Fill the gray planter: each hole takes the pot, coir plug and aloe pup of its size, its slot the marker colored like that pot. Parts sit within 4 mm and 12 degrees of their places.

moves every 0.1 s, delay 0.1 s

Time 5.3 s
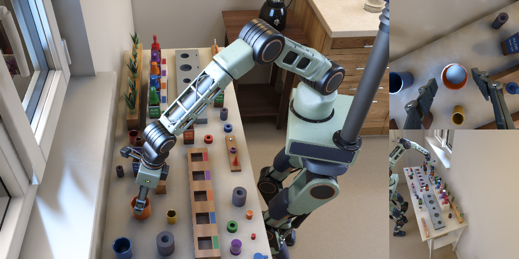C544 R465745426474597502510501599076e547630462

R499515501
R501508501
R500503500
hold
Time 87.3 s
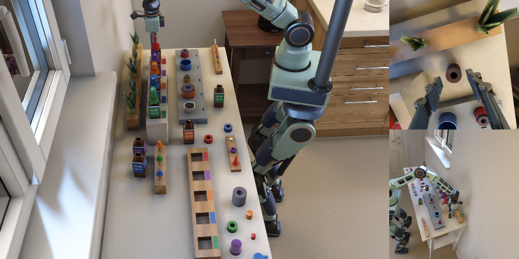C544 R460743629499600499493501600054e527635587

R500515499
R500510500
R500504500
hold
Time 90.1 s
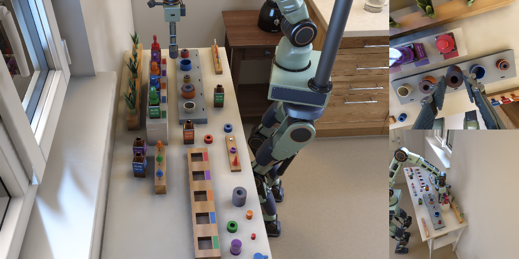C544 R484713594499600500493500600037e558605569

R518510447
R517510447
R517511447
R517513447
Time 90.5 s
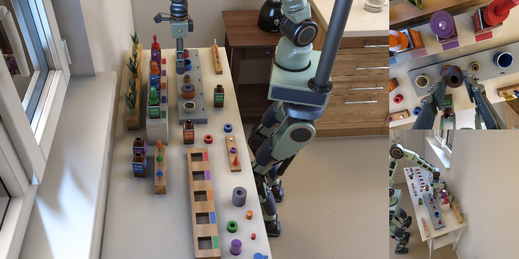C544 R492718571499600500493500600037e565602563

R516515449
R515519453e502504481
R514524456
R509525469
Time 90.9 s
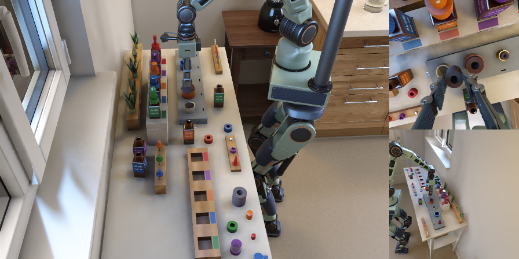C544 R499725550500600500493500600037e568602557

R505521486
R502513495
hold
hold
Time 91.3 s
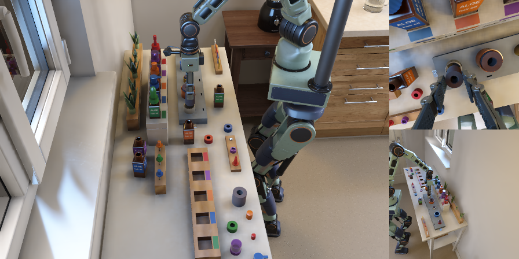C544 R501733543500600500493500600037e566604551

hold
hold
R499506500
R498512499
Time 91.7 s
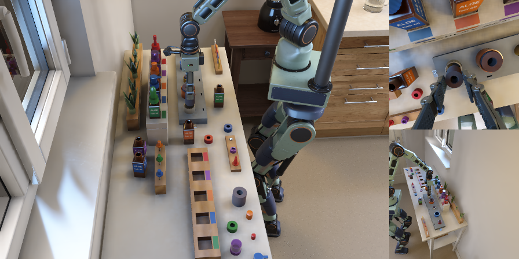C544 R501733544500600499493501600037e566604552

R498516499
R499515500
R500515500
R501515500
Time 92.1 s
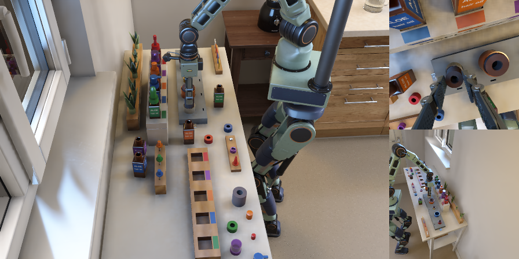C544 R500740543500600499493501600037e562607550

R500514500
R501512500
R500508500
hold
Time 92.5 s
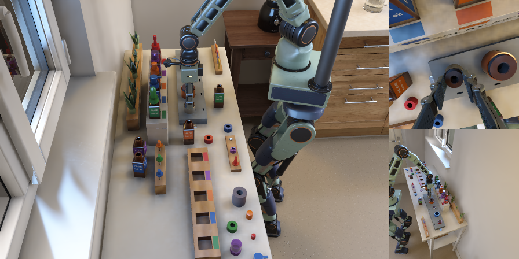C544 R500745543500600499493501600037e558609548

hold
R500500500500500500510
hold
hold
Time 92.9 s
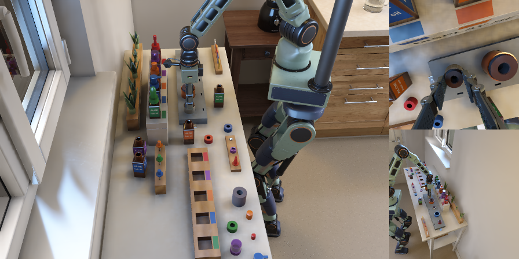C544 R501746543500600499493501600039e558610548

hold
R500498500
R500487500
R501476497
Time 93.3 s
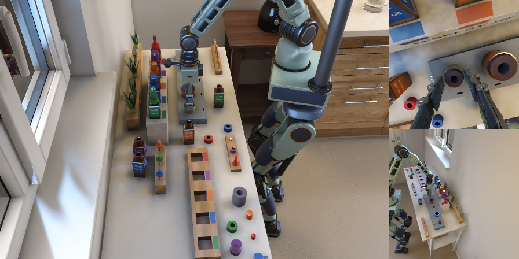C544 R501745543500600499493501600047e558609548

R506472484
R512476469500500500514
R517484459
R519490453
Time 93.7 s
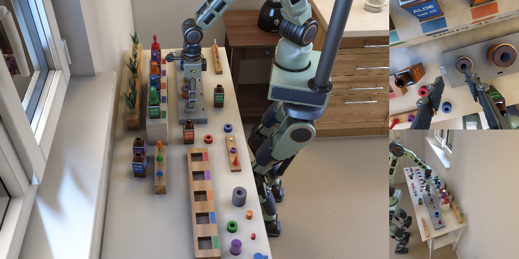C544 R504734534499600499493501600051e566605549

R519495450
R519497450
R520499451
R520500451
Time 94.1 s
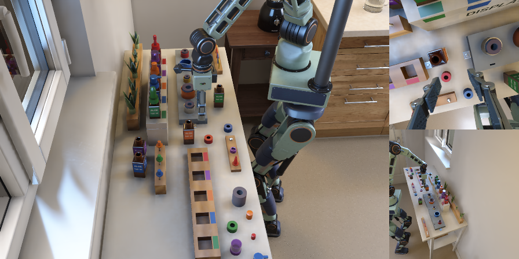C544 R513731513500600500493500600061e572605543

R519500450e508507478
R519500450
R520501451
R519501451
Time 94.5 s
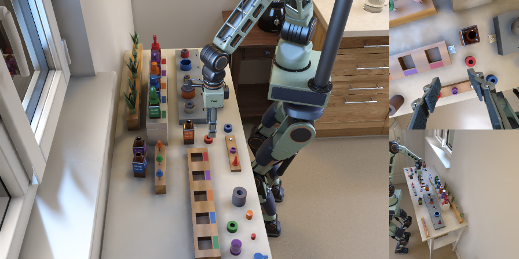C544 R522731491500600500493500600061e576607534

R519501451
R520501450
R520502451
R519502451
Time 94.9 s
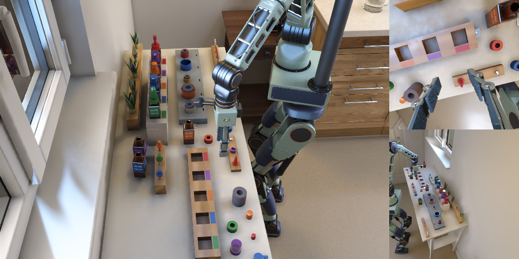C544 R530732470500600500493500600061e579612524

R519504450
R519506451
R519511453
R517515457e505527473
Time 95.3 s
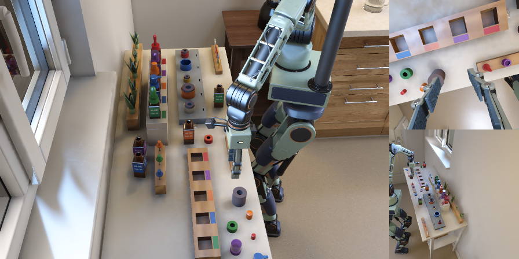C544 R539734448500600500493500600061e581621513

R512518470e504523479
R506518484e501515487
R501510495
R500503499
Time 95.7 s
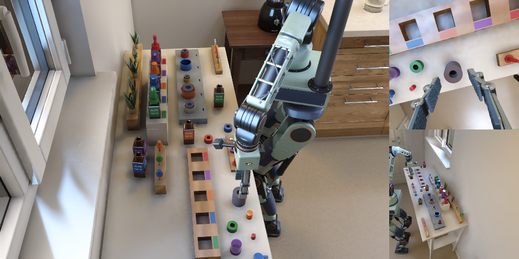C544 R543741437500600500493500600061e582631504

R500500500
hold
R500501500
R499507500
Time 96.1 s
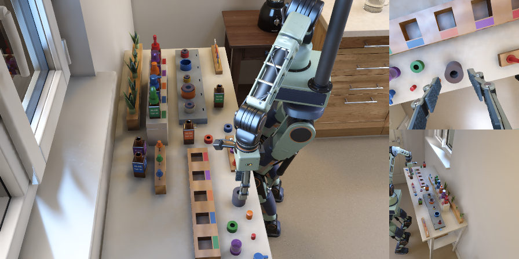C544 R543741437500600499493501600061e582631504

R498512500
R498514500
R499512500
R500507500
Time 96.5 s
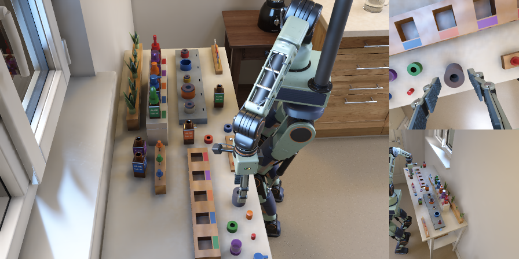C544 R543746437500600499493501600061e582633503

hold
hold
R500500500500500499481
hold
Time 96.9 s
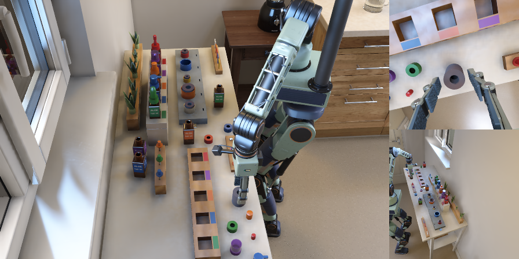C544 R543747437500600499493501600061e581634502

hold
hold
R500500500500500500496
hold
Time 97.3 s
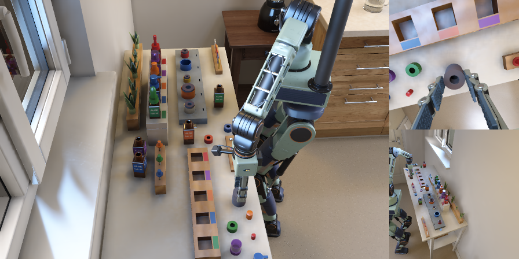C544 R543747437501600499493501600044e581634502

hold
R498487506500502500500
R495476514500504500500
R490472528500506500500
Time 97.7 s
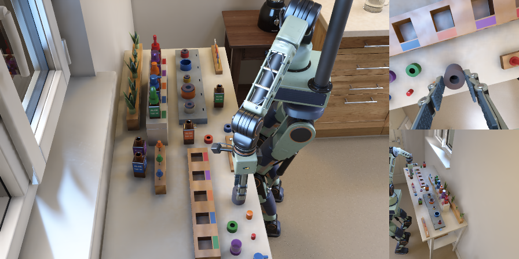C544 R542744438501600499495501600044e581632503

R485477541500507500500
R482482549500507500500
R481486553501508500500
R482490553501508499500
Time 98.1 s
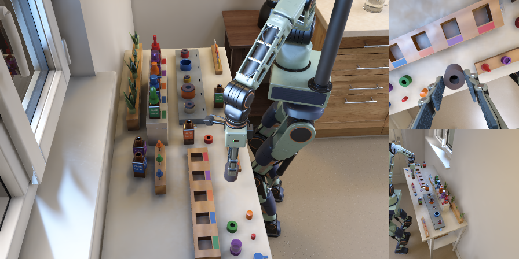C544 R537736454501600498504502600044e581620514

R483492553501507499500
R485494553501506500500
R485494554501507500500e501485523
R486494553501507500500
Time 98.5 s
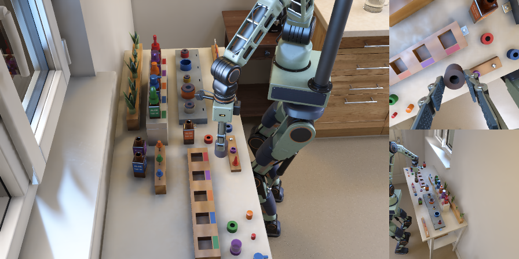C544 R528732480501600498516502599044e579610527

R486495554501507500500
R486495555501507500500
R487495554501507500500
R488496554501507500500
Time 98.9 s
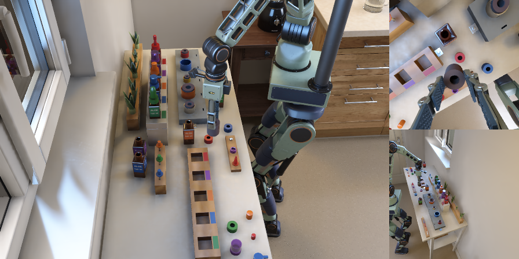C544 R522730503501600498527502596044e579604538

R488496553501506500500
R487495554501507500500
R487495554501507500500
R488496555501507500500
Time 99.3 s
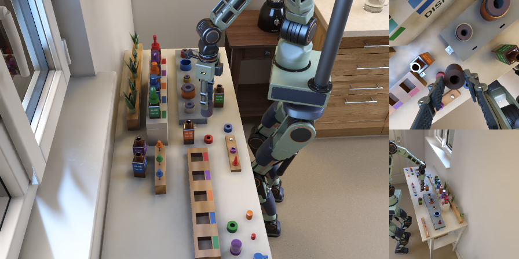C544 R517728527501600498537501593044e579601548

R488496554501507500500
R487496554501507500500
R487495554501507500500e494499510
R488496553501507500500e493500508
